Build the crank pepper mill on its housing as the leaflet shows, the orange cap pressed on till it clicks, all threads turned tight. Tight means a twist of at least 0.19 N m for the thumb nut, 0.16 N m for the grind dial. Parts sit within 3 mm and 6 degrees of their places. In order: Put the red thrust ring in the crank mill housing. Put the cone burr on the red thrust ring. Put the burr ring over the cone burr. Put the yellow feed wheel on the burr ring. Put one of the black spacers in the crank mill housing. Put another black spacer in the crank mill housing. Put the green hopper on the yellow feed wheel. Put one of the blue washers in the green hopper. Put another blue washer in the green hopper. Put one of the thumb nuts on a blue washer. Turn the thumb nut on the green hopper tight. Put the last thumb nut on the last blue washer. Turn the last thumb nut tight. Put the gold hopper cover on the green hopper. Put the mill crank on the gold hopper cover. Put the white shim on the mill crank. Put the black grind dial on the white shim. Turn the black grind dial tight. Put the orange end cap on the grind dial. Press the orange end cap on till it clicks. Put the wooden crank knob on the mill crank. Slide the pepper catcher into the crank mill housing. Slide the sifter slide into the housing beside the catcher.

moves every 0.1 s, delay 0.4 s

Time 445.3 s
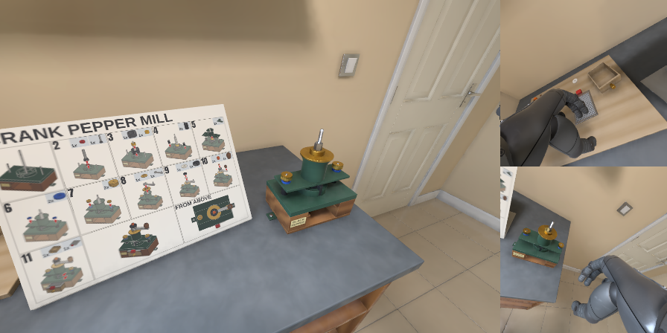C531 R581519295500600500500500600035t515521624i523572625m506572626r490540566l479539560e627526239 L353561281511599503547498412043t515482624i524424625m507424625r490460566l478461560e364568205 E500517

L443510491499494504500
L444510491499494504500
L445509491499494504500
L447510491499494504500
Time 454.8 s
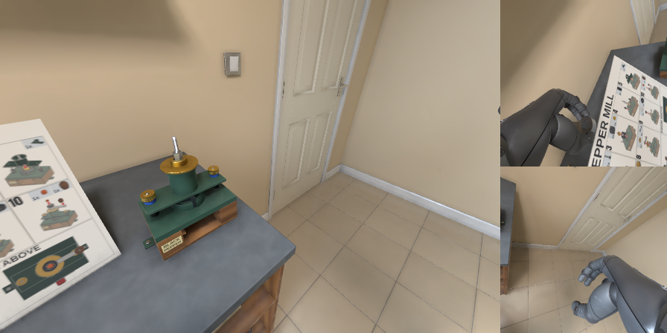C532 R581519295500600500500500600035t515521624i523572625m506572626r490540566l479539560e627525239 L374517292497600500498500400025t515473624i523433625m506433625r490458556l478458551e369535231 E500517

L557488513500516500500
L556489514500516500500
L555491516501515500500
L555493519501515500500e518485522
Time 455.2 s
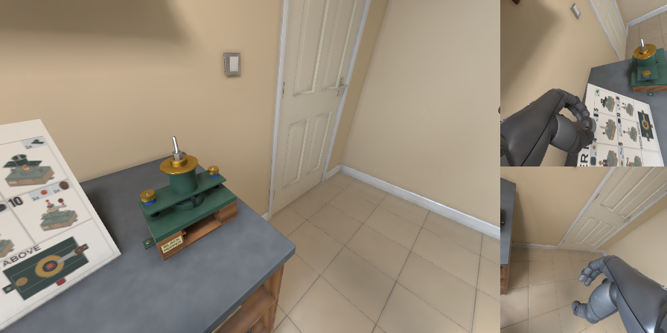C532 R581519295500600500500500600035t515521624i523572625m506572626r490540566l479539560e627525239 L394513297497600501479501402025t515473624i523433625m506433625r490458556l478458551e372531235 E500517

L555496522501516500500e520486523
L553498525500516500500e523487525
L551501527500515500500e525491528
L550502529501515500500e527492529
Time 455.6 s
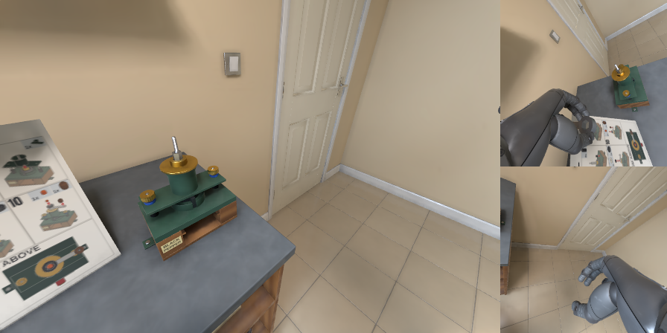C532 R581519295500600500500500600035t515521624i523572625m506572626r490540566l479539560e627525239 L416509303496600502459500409025t515473624i523433625m506433625r490458556l478458551e378524244 E500517

L549503529501515500500e529493529
L549504529501515500500e531494528
L549506529501515500500
L546512527501514500500
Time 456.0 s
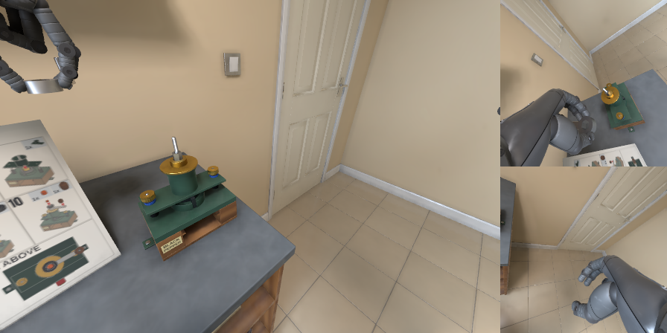C532 R581519295500600500500500600035t515521624i523572625m506572626r490540566l479539560e627526239 L437510314496600502441500420025t515473624i523433625m506433625r490458556l478458551e387519254 E500517

L535526521501511499500
L521538513501507499500
L507539505e486520504
L500530500
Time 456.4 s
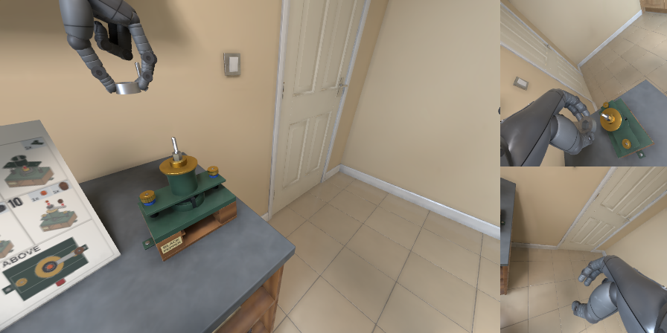C532 R581519295500600500500500600035t515521624i523572625m506572626r490540566l479539560e626526239 L458513327497600504424500436025t515473624i523433625m506433625r490458556l478458551e403517269 E500517

L499516498
hold
hold
hold
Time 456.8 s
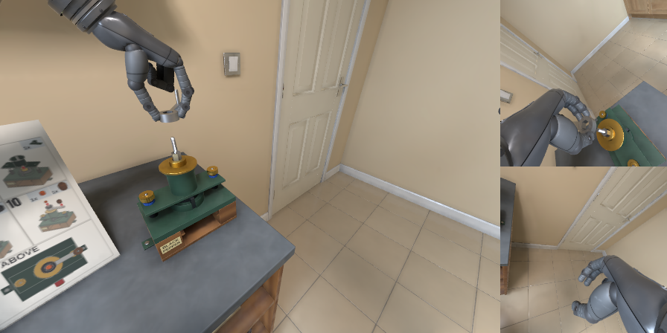C532 R581519295500600500500500600035t515521624i523572625m506572626r490540566l479539560e627526238 L464527331497600504420501441025t515473624i523433625m506433625r490458556l478458551e400524272 E500517

hold
hold
hold
L497499497
